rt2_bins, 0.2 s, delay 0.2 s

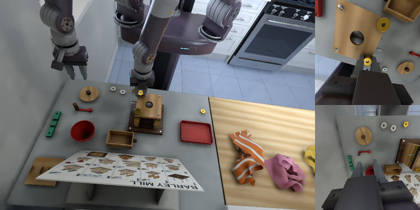R 319 -344 221, -1 0 -100, -17 98 0, 34. L 305 -100 141, 0 0 -100, 17 -99 0, 23. Base. Camera 747 -86 716, -56 10 -83, -5 99 15

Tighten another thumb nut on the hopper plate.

0 128 128 128 128 128 128 163 128 128 128 128 128 91 255 128 128 128
